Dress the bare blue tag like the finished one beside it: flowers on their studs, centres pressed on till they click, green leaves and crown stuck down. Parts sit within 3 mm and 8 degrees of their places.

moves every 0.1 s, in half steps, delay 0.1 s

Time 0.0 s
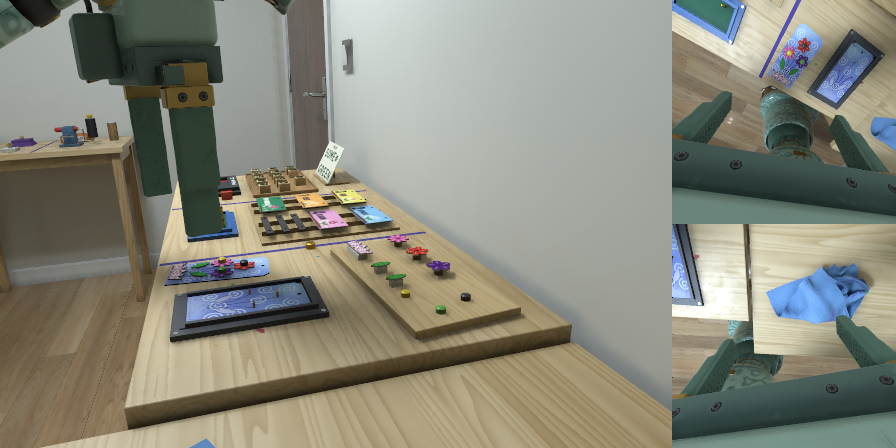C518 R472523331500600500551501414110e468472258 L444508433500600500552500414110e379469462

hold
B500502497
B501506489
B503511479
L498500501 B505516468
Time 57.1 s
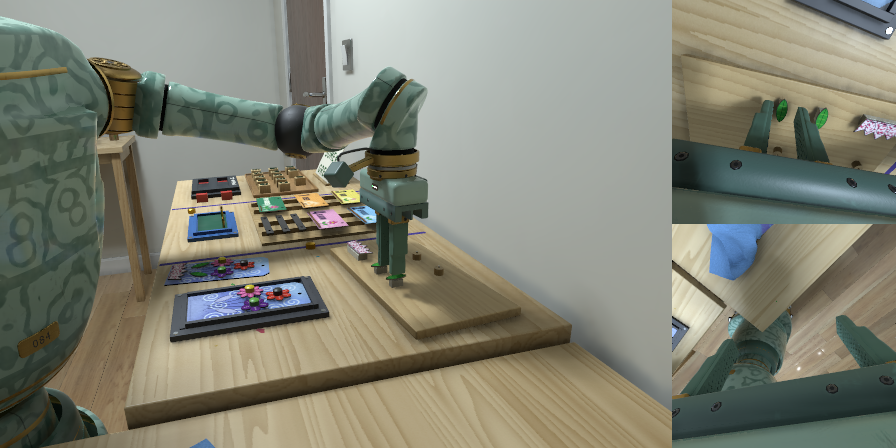C518 R436523309500600500468501405110e378472264 L518568403499600500467500594025e484527465

L499516498
L500512500
L498508501
hold
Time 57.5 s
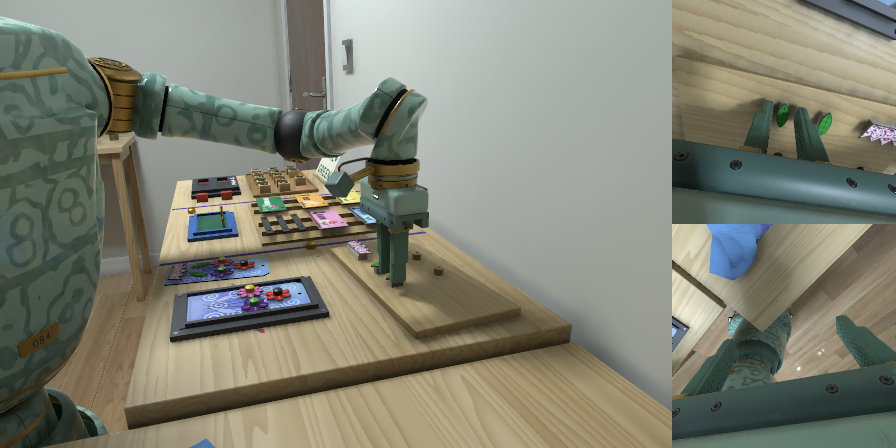C518 R436523309500600500468501405110e378472264 L518572403499600500467500594025e483529465

L500500500499500498500
L500500500499500498482
hold
L498498501
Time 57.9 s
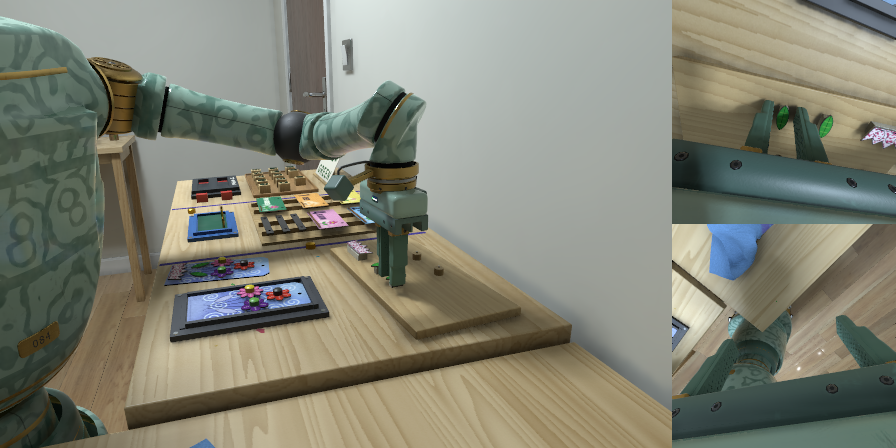C518 R436523309500600500468501405110e378472264 L518572403500600500467500594012e483530465

hold
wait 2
L500490500
L494480499500502500500
L472472495500510500500
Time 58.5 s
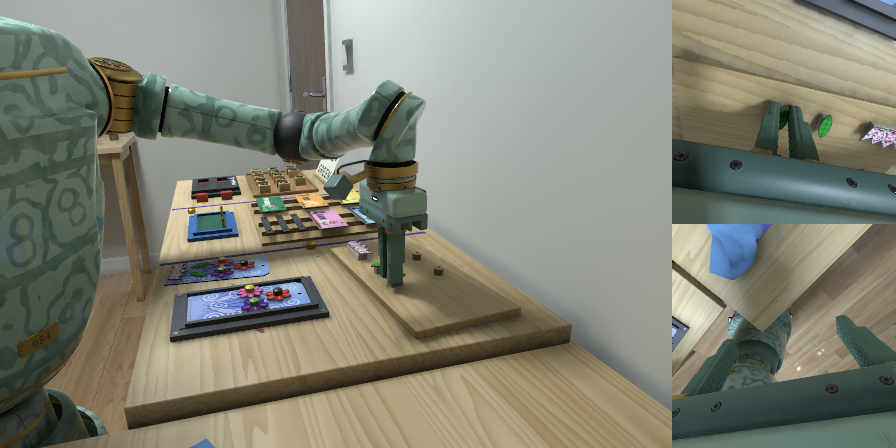C518 R436523309500600500468501405110e378472264 L518572403500600500467500594012e483529465

L446470490500518500500e500490507
L422474484501524502500
L406482479501524502500
L399488476501524502500
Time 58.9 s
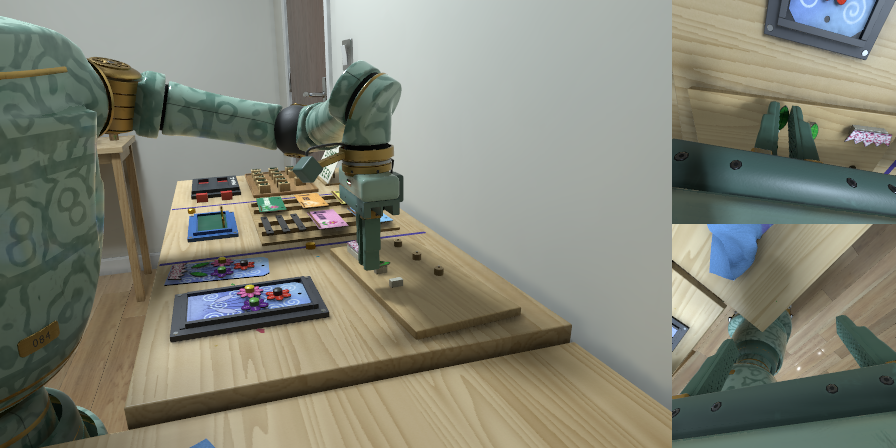C518 R436523309500600500468501405110e378472264 L507566401500600500479500598012e483527467

L396494476501524502500
L396500479501524502500
L396506479500524503500
L400512478500524503500e503514470
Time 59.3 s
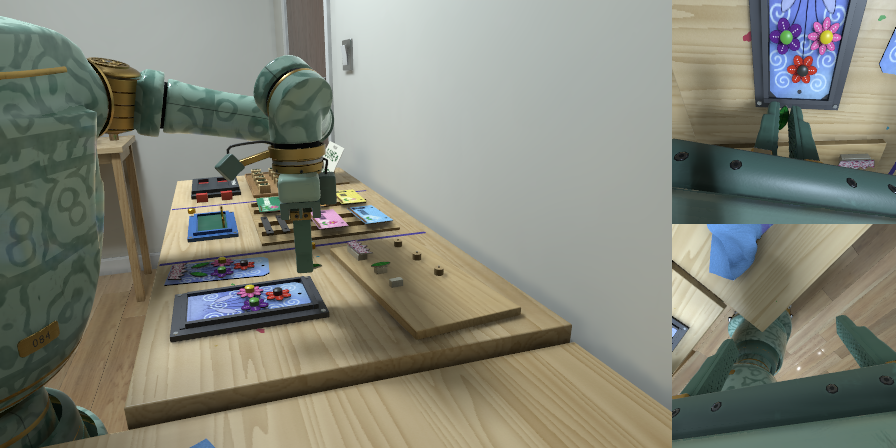C518 R436523309500600500468501405110e378472264 L486564396501600500496500600012e484525466

L408516478500524500500e503520463
L423522482500524500500
L442524488500524503500
L464522494500518503500
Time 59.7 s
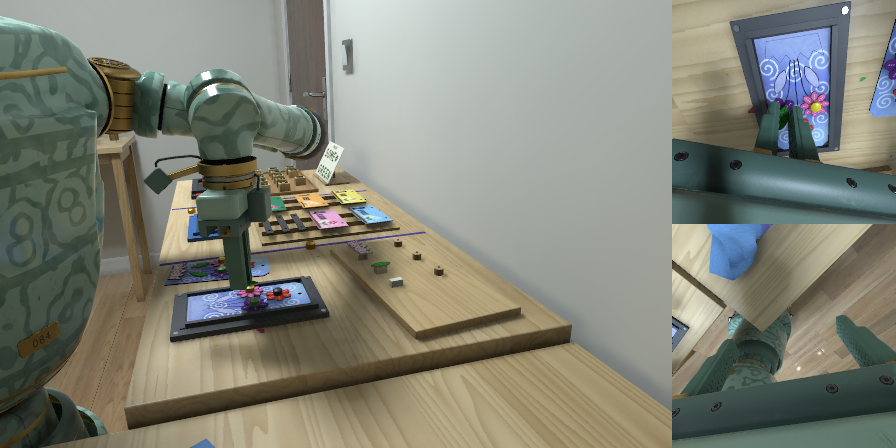C518 R436523309500600500468501405110e378472264 L466568391501600500514500599012e485528459

L480518497500512500500
L492510499
hold
L500500500
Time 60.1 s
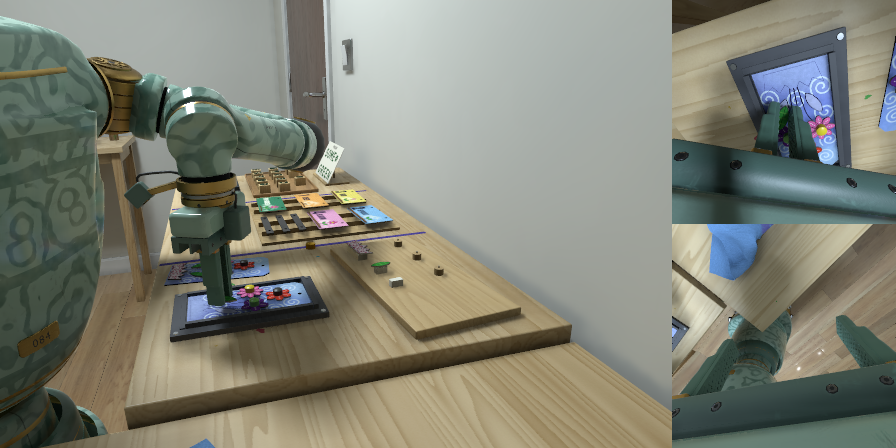C518 R436523309500600500468501405110e378472264 L461572390500600500524500597012e484532457

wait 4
L500500500
L500504500
L500508500
L498508501
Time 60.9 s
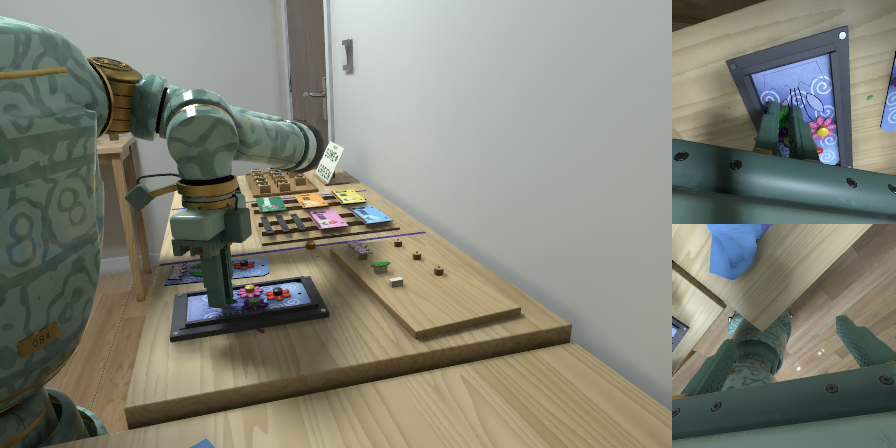C518 R436523309500600500468501405110e378472264 L461573390500600500524500597012e484532457

L498508501
L500508500
L500508500
L497506500500500500510
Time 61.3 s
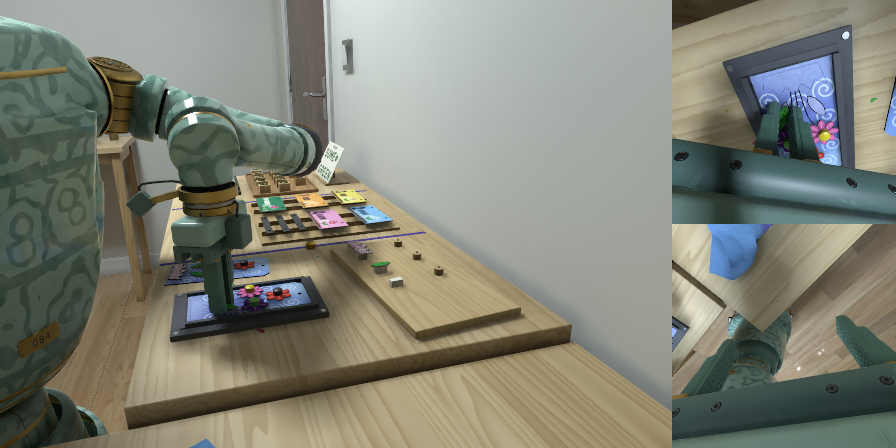C518 R436523309500600500468501405110e378472264 L461575390500600500524500597012e483534457

L498502501500500500504
L500500500
L500500500
hold
hold
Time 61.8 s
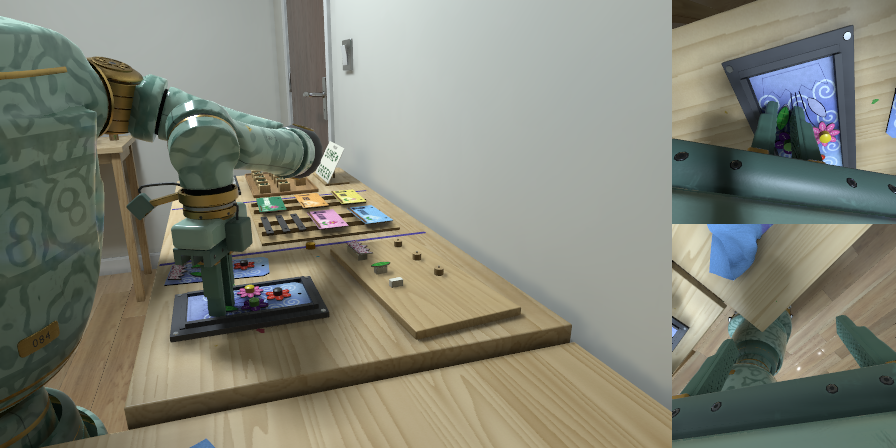C518 R436523309500600500468501405110e378472264 L461575390500600500524500597016e483535457

L498492501
L498486501
L504488505
L507496510
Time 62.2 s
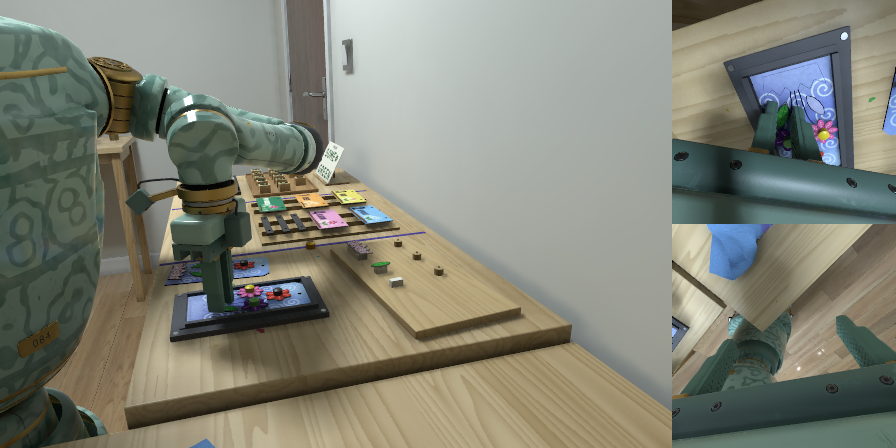C518 R436523309500600500468501405110e378472264 L461573391500600500524500597016e483533458

L508500511
L506502508
L502504503
L501508502
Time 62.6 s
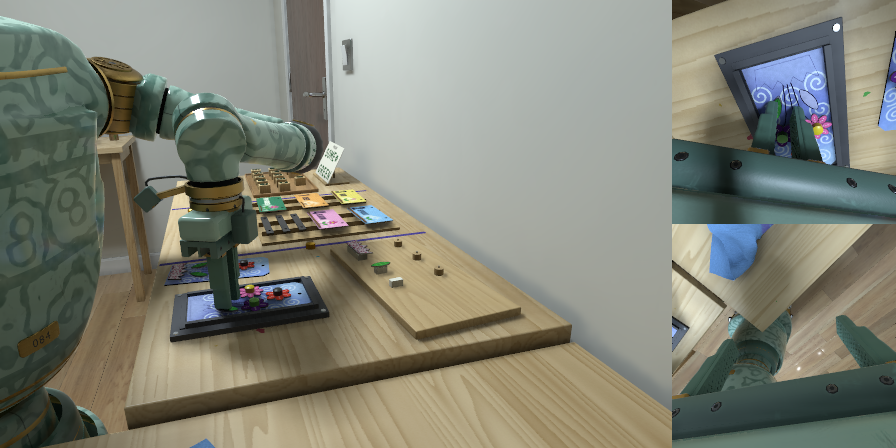C518 R436523309500600500468501405110e378472264 L463574392500600500524500597016e483533460

hold
hold
hold
L498494501
L502484503
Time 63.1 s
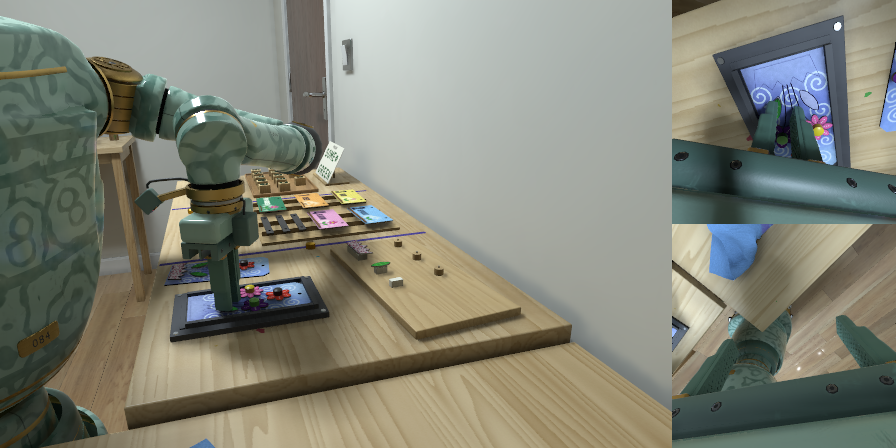C518 R436524309500600500468501405110e378472264 L463574392500600500524500597016e483533460

L520470510500490500500e505480511
L540462518500480500509
L564464528500476500500
L580472536500476500500
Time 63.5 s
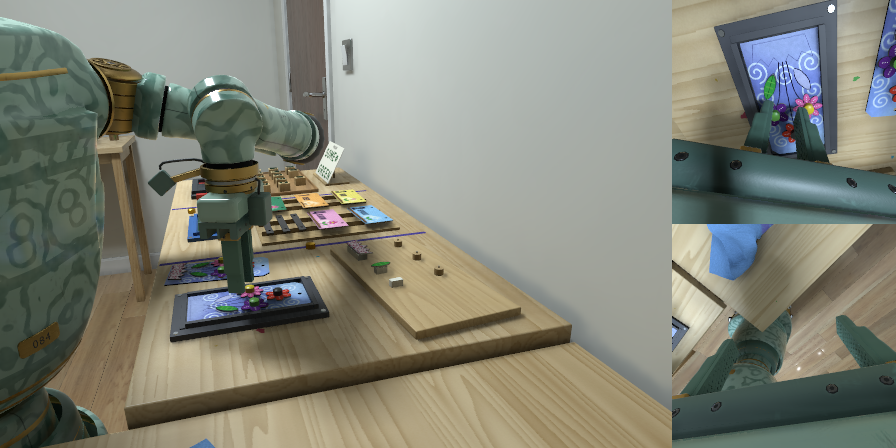C518 R436523309500600500468501405110e378473264 L469568395500600500514500599025e484530463

L588480540500478500500
L591488541500478500500
L591494541499476498500
L588496540500476497500
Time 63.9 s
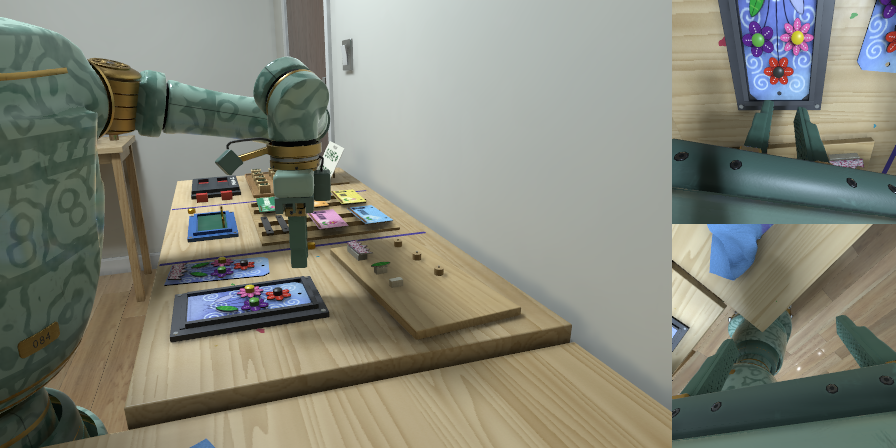C518 R436523309500600501468501405110e378473264 L489564404499600500497500600025e482525473

L584502538502476499500
L580506536502476499500e493510507
L567512531500476497500
L551514523499478498500
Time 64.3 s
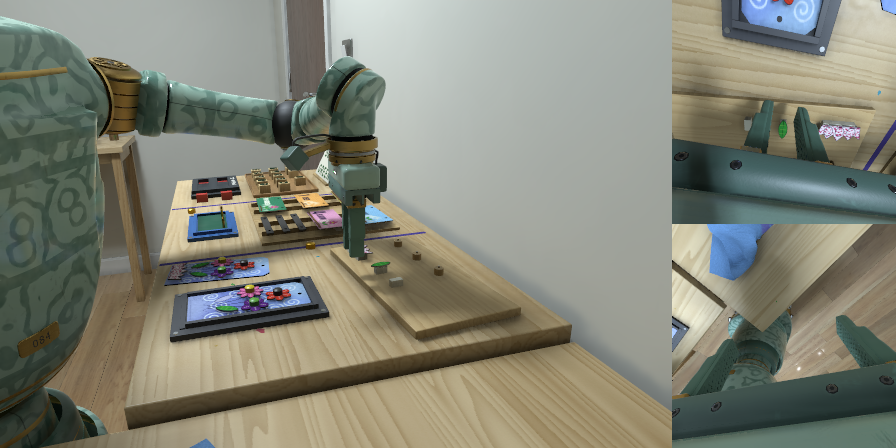C518 R436523309500600500468501405110e378472264 L508565413500600500476500597025e480526477

L532514514500482500500
L519512509502488499500
L507508503
hold
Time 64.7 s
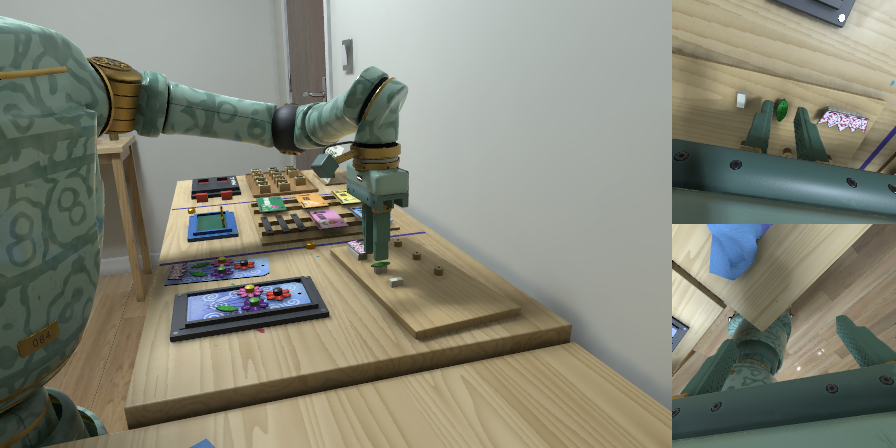C518 R436524309500600500468501405110e378472264 L513568415499600500467499594025e480527477

hold
hold
L498508501
L498516501
L500516500
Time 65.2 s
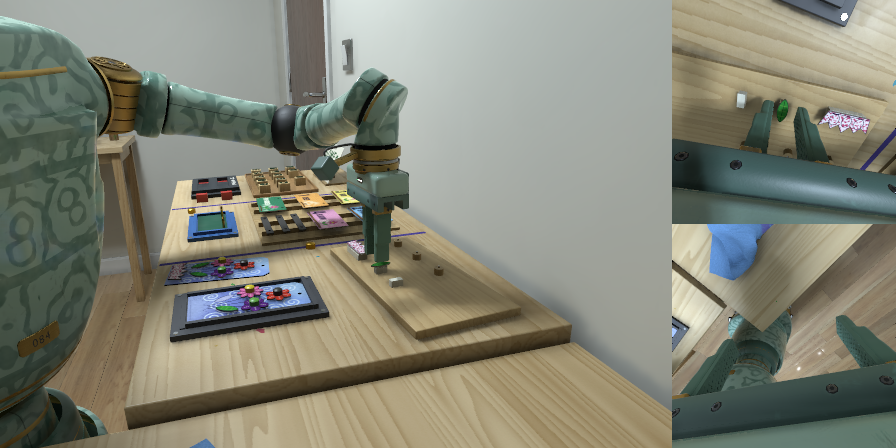C518 R436523309500600500468501405110e378472264 L513569415500600500467500594025e480528477

L500512500
L499506498
L499502498
hold
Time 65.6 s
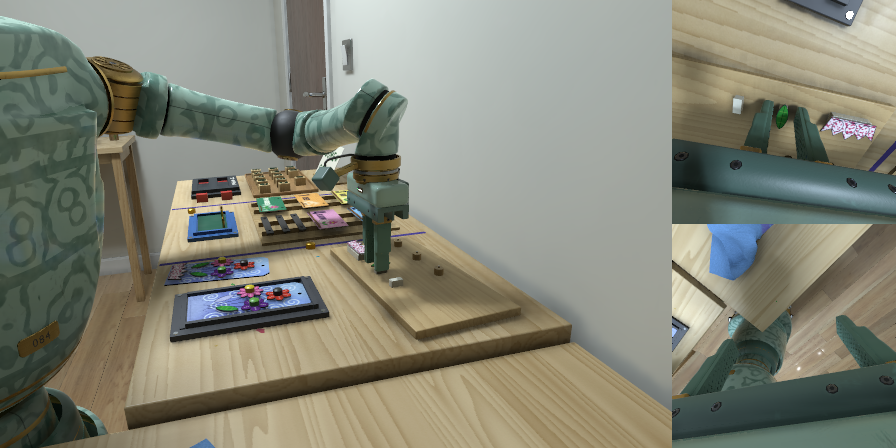C518 R436523309500600500468500405110e378472264 L513572415500600500467499594025e479530477

L498500501
L498500501499500498482
hold
hold
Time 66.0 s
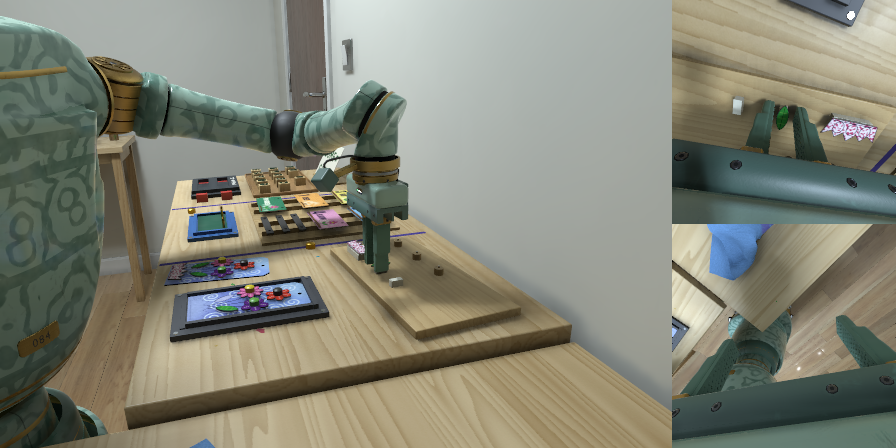C518 R436523309500600500468501405110e378472264 L513572415500600500467500594012e479530477

hold
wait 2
L500490500
L494480499500498500500
L474472494500492500500
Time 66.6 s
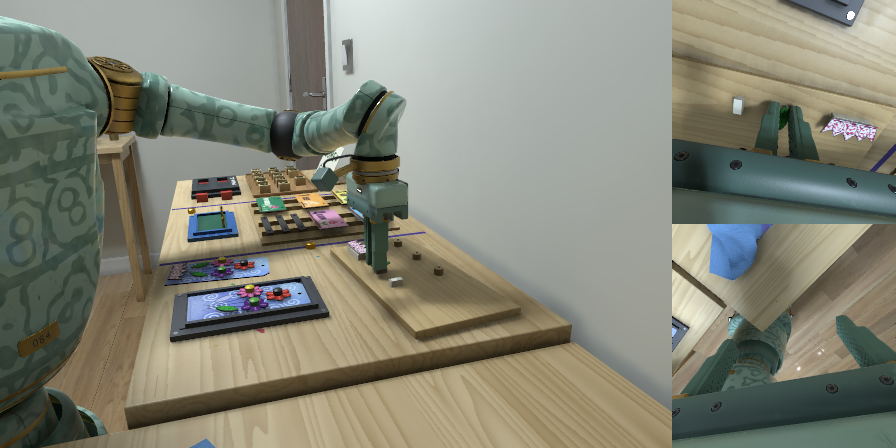C518 R436523309500600500468500405110e378472264 L513571415500600500467500594012e479529477

L448470486501488502500
L425474478501484502500
L409480472501484502500
L400488471500484503500
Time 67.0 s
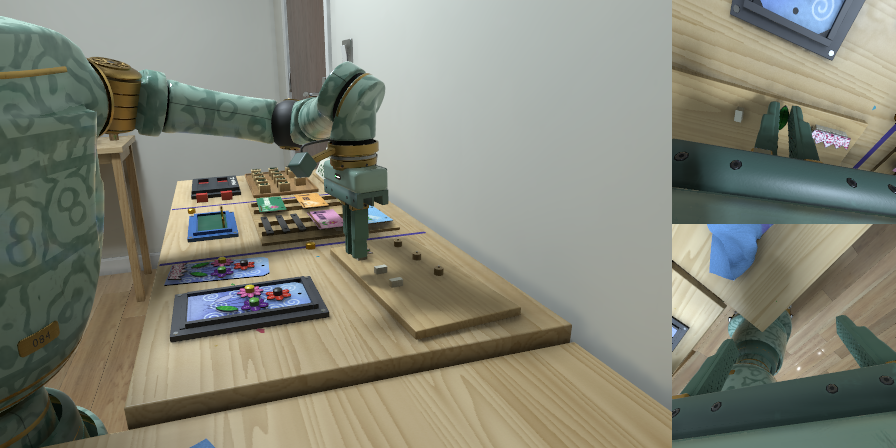C518 R436523309500600500468500405110e378472264 L504566412501600500459500591012e480525479

L399494472500484503500
L400500471500484503500
L400506471498484501500e512498472
L403512471500484500500e513502463
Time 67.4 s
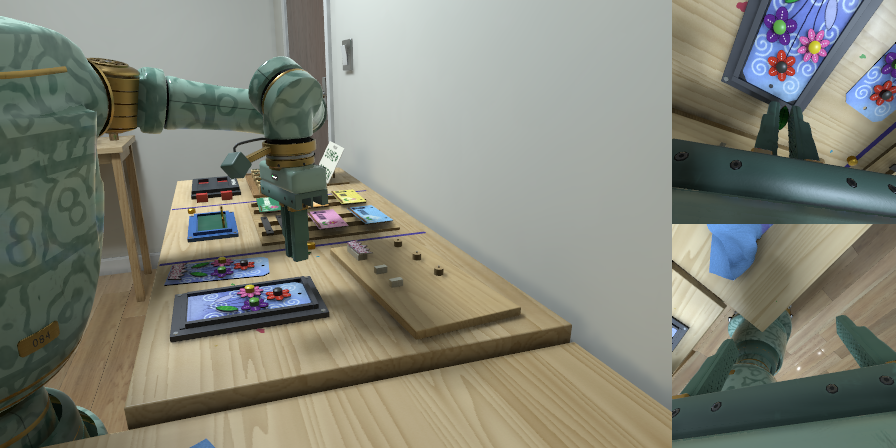C518 R436523309500600500468500405110e378472264 L482564405500600500449500586012e481521477

L410516474501484502500e514502458
L425520478500482503500
L444524484500484503500
L466522490498488501500
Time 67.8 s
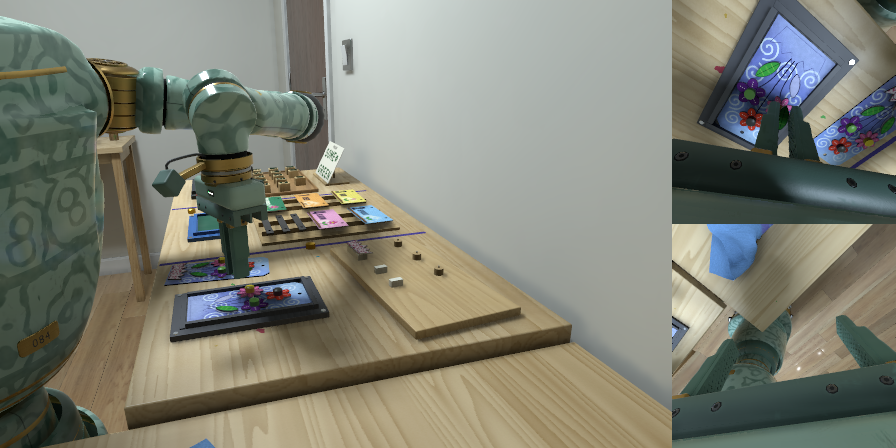C518 R436523309500600500468500405110e378472264 L464568400500600500438500578012e484521468

L482518496500492500500
L492510499
hold
hold
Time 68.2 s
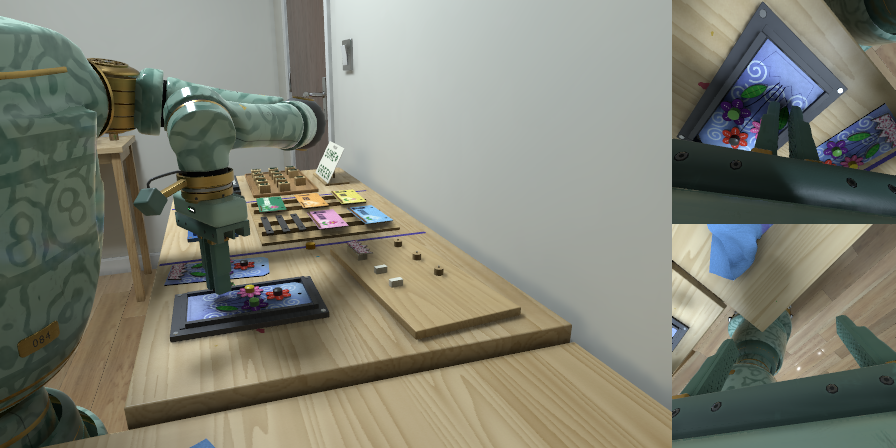C518 R436523309500600500468500405110e378472264 L459572398500600500433500574012e484524465

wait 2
L500500500
L500502500
L500504500
L500506500
L498508501
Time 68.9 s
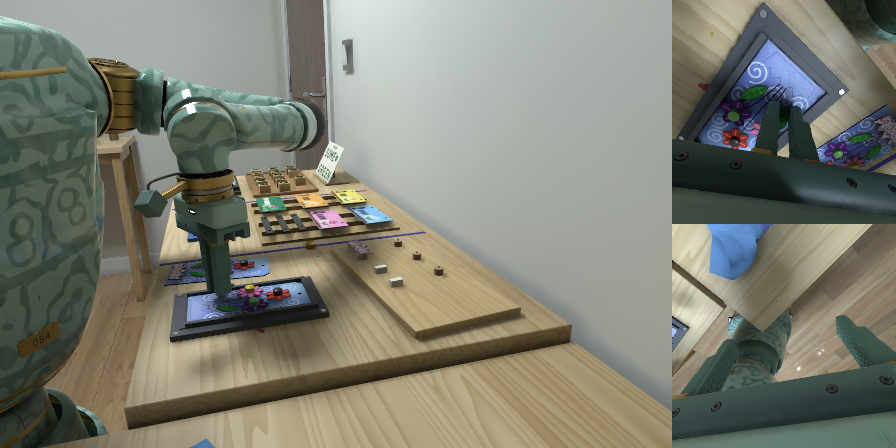C518 R436523309500600500468501405110e378472264 L459572398500600500433500574012e484524465

L498510501
L500510500
L500508500
L497506500500500500510
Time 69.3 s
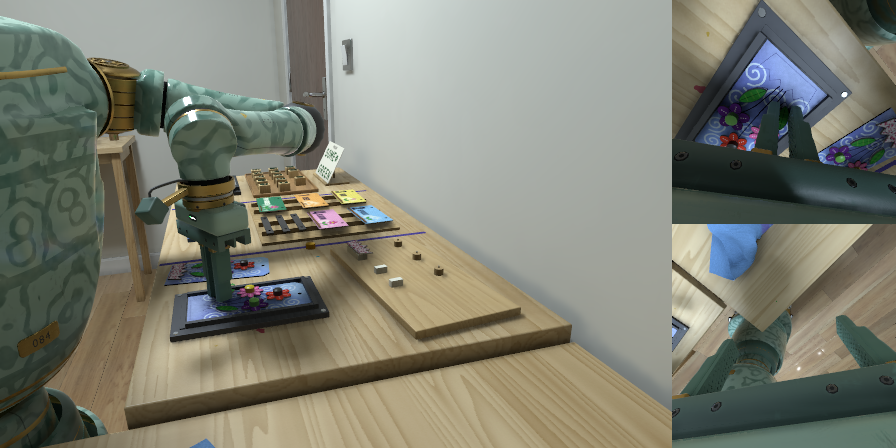C518 R436523309500600500468501405110e378472264 L459575398500600500433500574012e484526465

L497502500500500500504
L500498500
hold
hold
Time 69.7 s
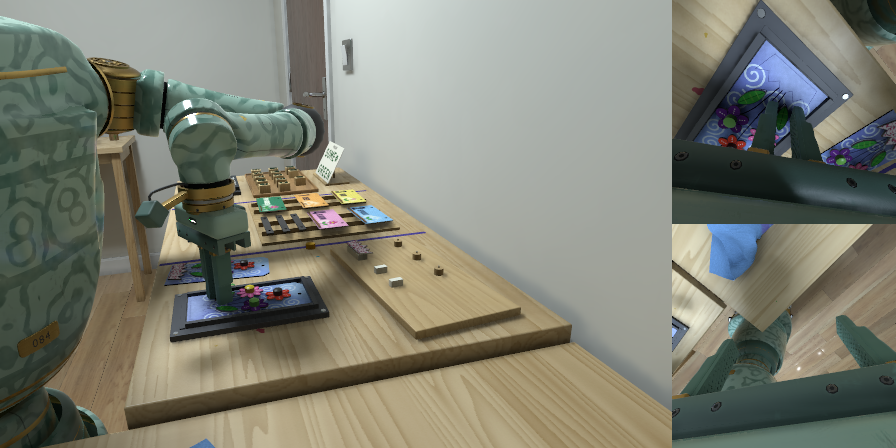C518 R436523309500600500468501405110e378472264 L459575398500600500433500574016e484526465

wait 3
L498494501
L500490500
L506490498
L512494496
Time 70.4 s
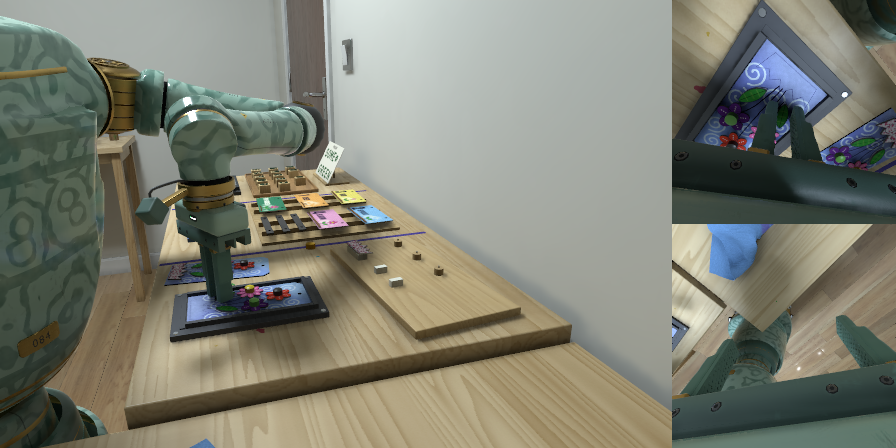C518 R436523309500600500468501405110e378472264 L459574398500600500433500574016e484525465

L512500496
L508502497
L503506498
L502508499
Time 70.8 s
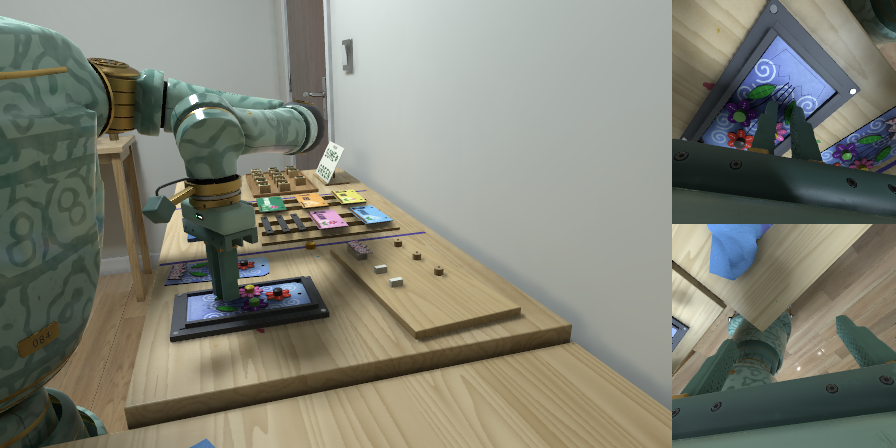C518 R436523309500600500468500405110e378472264 L461574398500600500433500574016e484525465

hold
hold
hold
L500496500
L501486502500498500500
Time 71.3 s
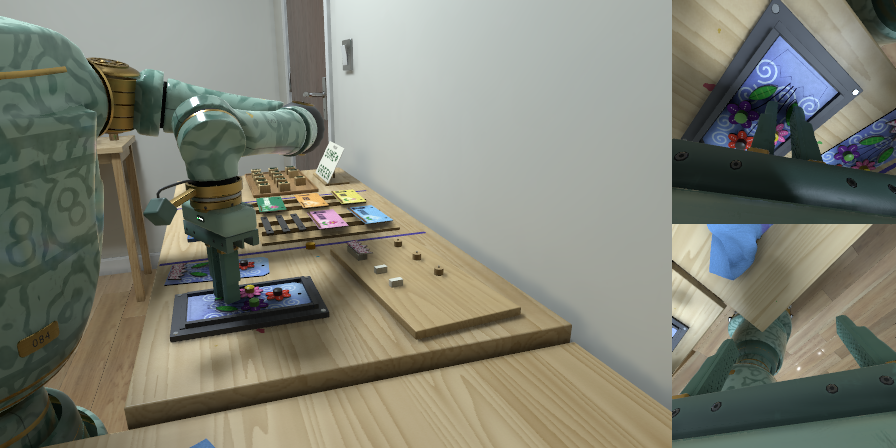C518 R436523309500600500468501405110e378472264 L461574397500600501433500574016e484526465

L513474511500484500500
L525468521500470500523
L542470534500464500500
L554474545500464500500
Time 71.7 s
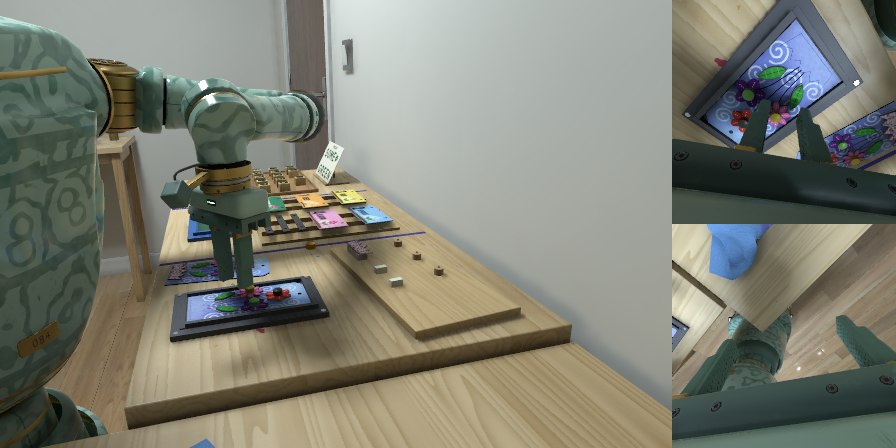C518 R436523309500600500468501405110e378472264 L465569400500600500423500564039e484521468

L561480550500464500500
L563484551500464500500
L563488551500464500500
L563492551502462499500
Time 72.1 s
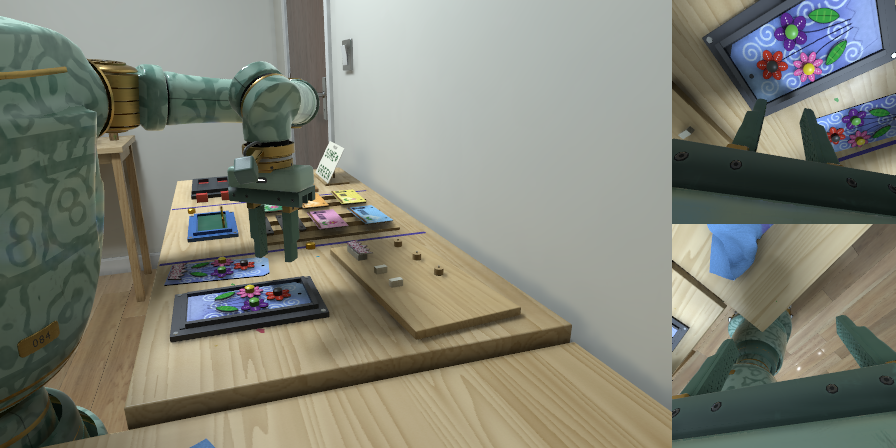C518 R436523309500600501468501405110e378472264 L479565411499600500408499540039e480516482

L563496551502462499500e478500538
L562498549500464500500
L563500551499464498500
L562502549500464497500
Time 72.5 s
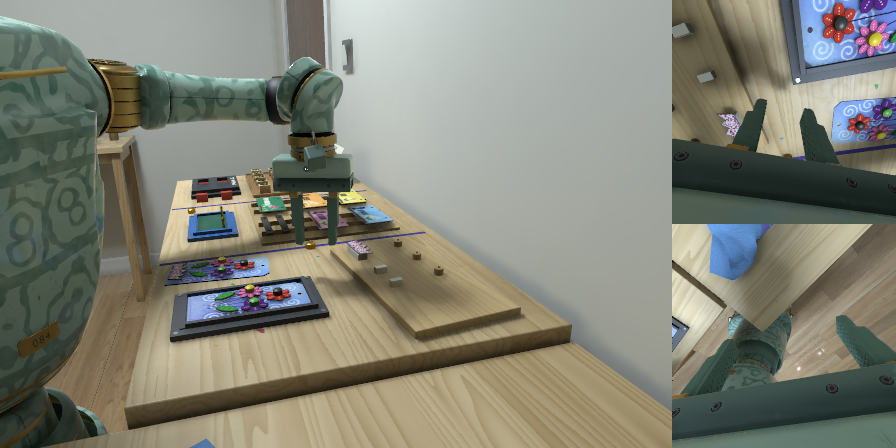C518 R436523309500600501468501405110e378472264 L493564422499600500401499512039e475515491

L554506545502464499500
L548508539500464500500
L539510531500464500500
L529510523502464499500
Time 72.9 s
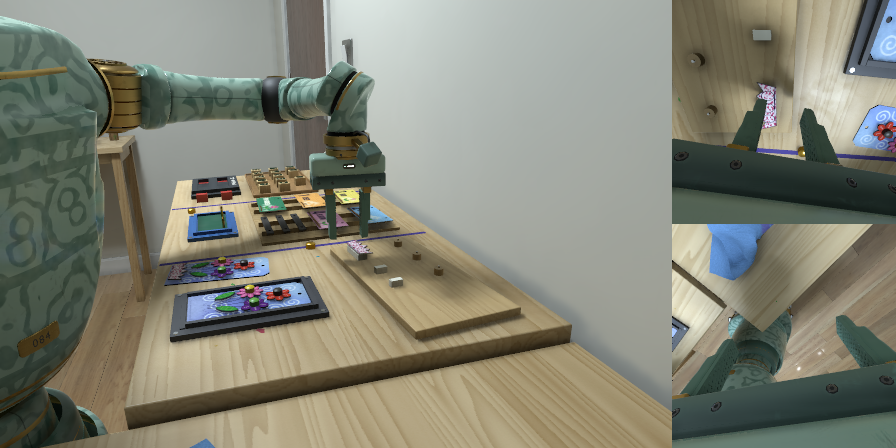C518 R436523309500600501468501405110e378472264 L505566432499600500401499485039e472515495

L518510514502472499500
L510508507499482498500
L505506504
L501502502500498500500
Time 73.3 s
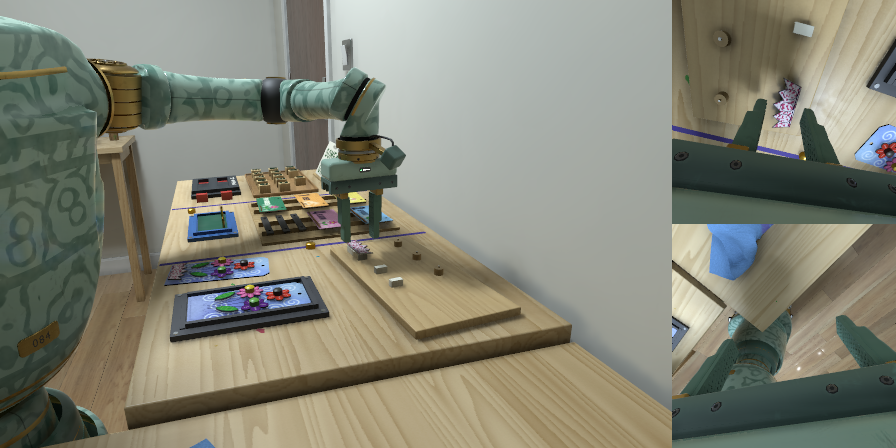C518 R436523309500600500468501405110e378472264 L509568434500600500406500467039e471515496

hold
L497498500
hold
hold
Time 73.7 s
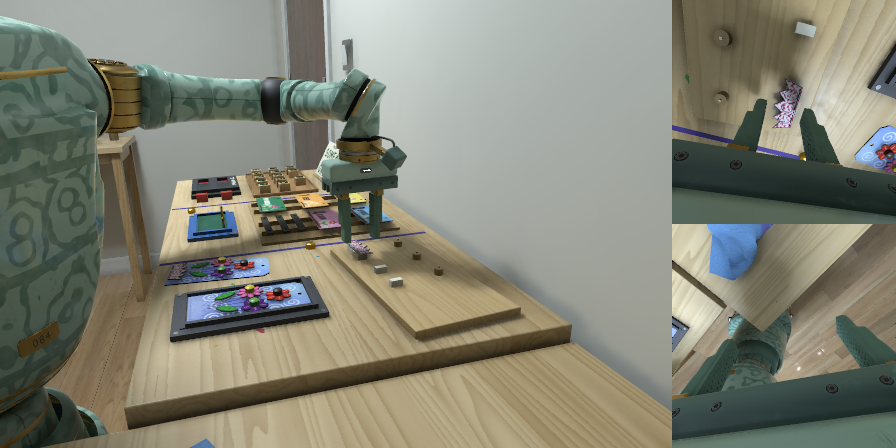C518 R436523309500600500468501405110e378472264 L509568434500600500406500467039e471515496

L500508500
L500516500
L500516500
L500512500
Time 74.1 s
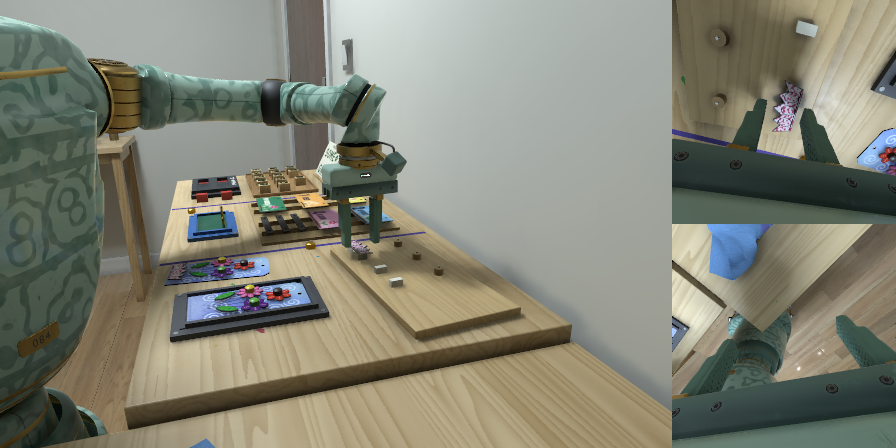C518 R436523309500600500468500405110e378472264 L509571434499600500406500467039e471516496

L497508500
hold
hold
L500500500500500500479
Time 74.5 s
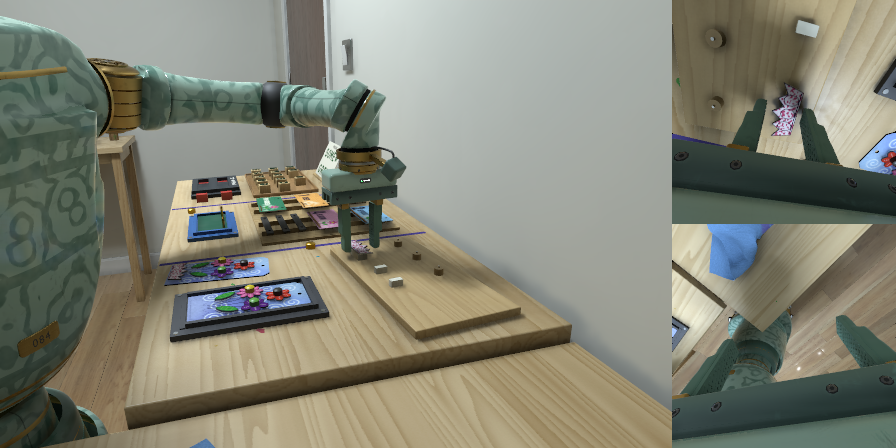C518 R436523309500600500468500405110e378472264 L509572434500600500406500467039e471517496

hold
hold
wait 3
L500490500
L496482498
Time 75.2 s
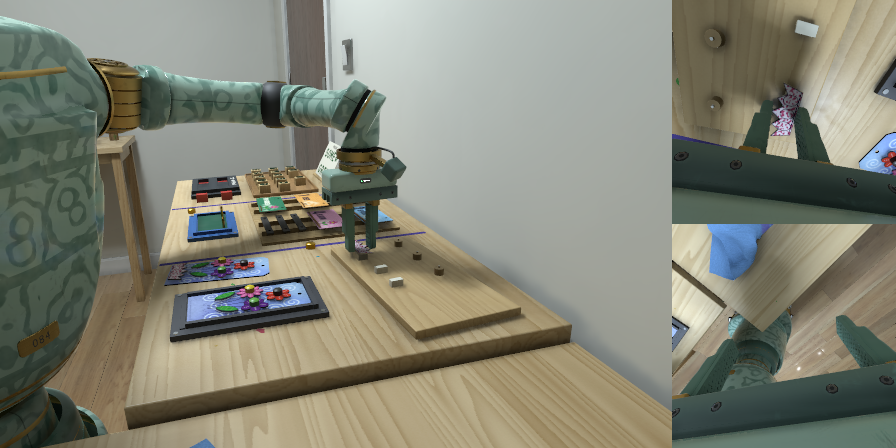C518 R436523309500600500468501405110e378472264 L509572434499600500406500467026e471517496

L477474485500502500500
L455470468500504500500
L436474452
L424482442500502500500
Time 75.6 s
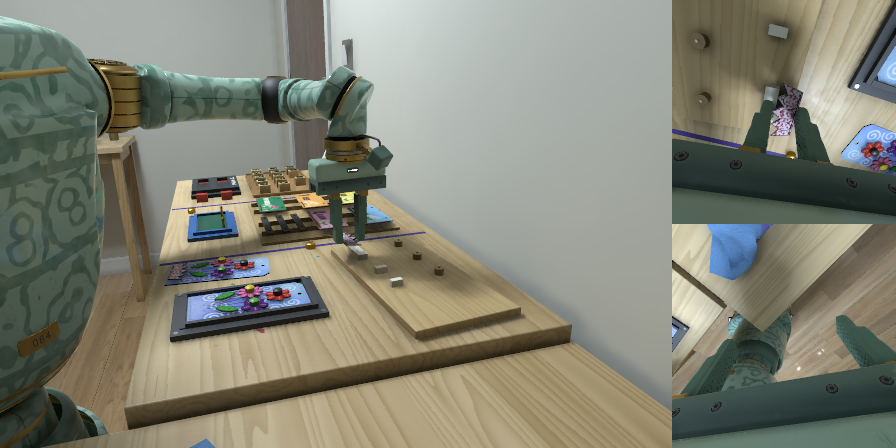C518 R436523309500600500468500405110e378472264 L502566429500600500405500468026e472515495

L418488441501504502500
L417492439
L416496437498504501500
L416500437498504501500
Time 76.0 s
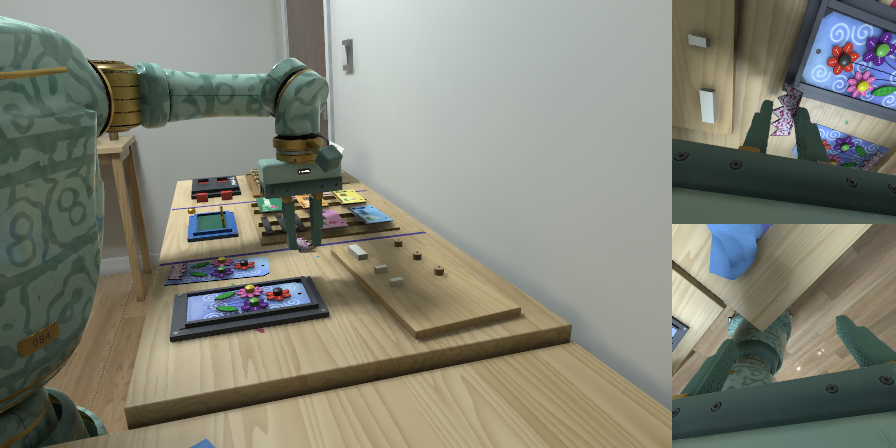C518 R436523309500600500468500405110e378472264 L485564416500600501405501470026e476512489

L417504439
L418506438498504501500
L421512441
L426516445501504502500
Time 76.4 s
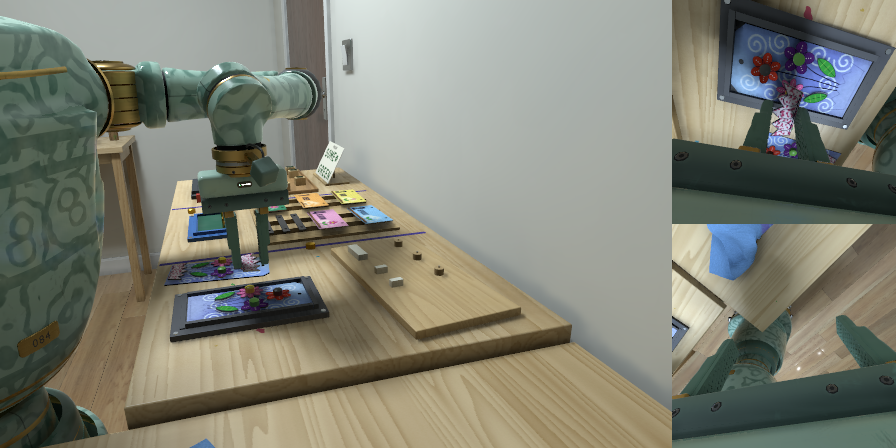C518 R436523309500600500468500405110e378472264 L467565403500600500404500473026e483511475

L440520454
L453522465498502501500e509522444
L469520478
L485516489498502501500
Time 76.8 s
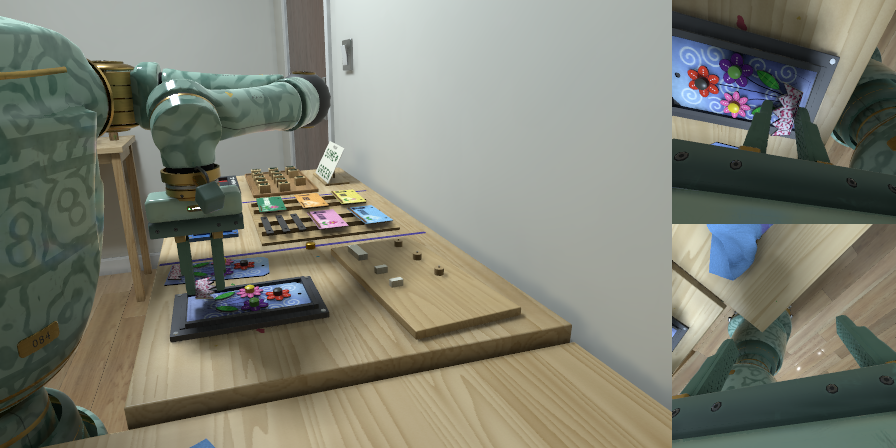C518 R436524309500600500468500405110e378472264 L455570394500600501403500475026e487513459

L494510495
L497504500
hold
hold
hold
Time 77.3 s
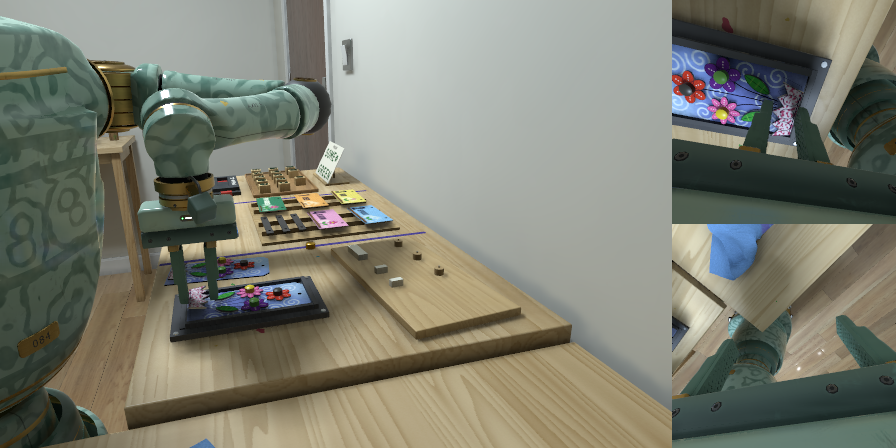C518 R436523309500600500468501405110e378472264 L454572393499600500403500475026e487516456

hold
L502500499
L502504499
L500506500
L498508501
L498508501
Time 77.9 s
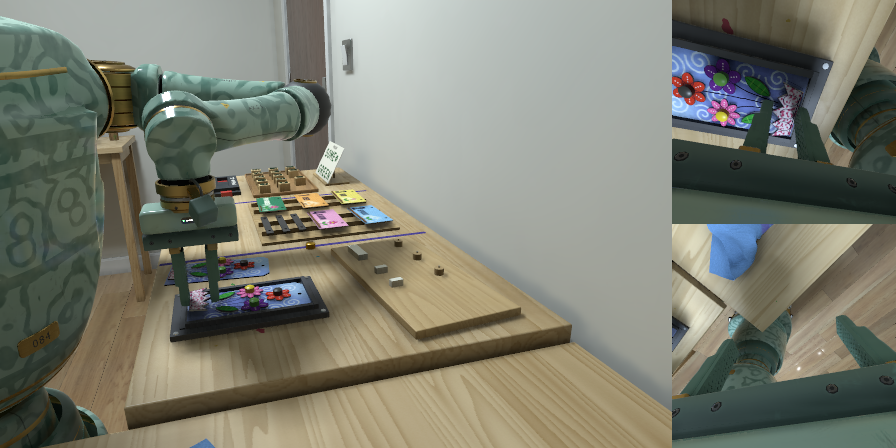C518 R436523309500600500468501405110e378472264 L454573392499600500403500476026e487516456

L500508500
L500508500
L500506500500500500510
L500502500500500500505
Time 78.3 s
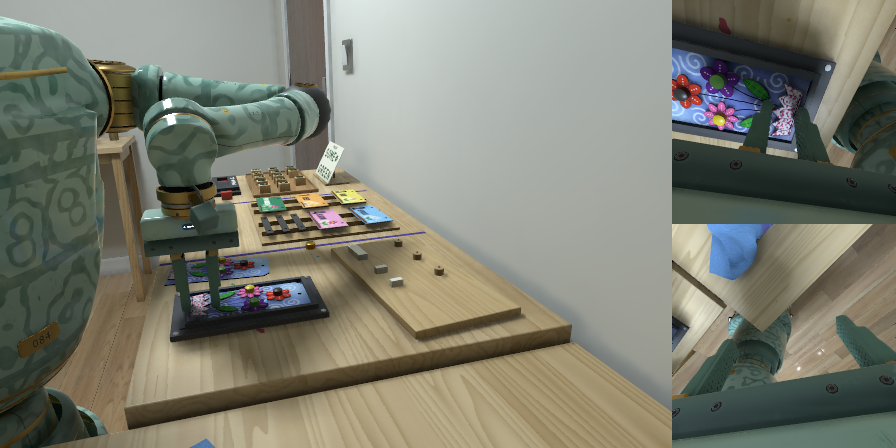C518 R436523309500600500468501405110e378472264 L454575392499600500403500475026e487518457

hold
L498500501
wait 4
L498502501
hold
hold
L498496501500500500500
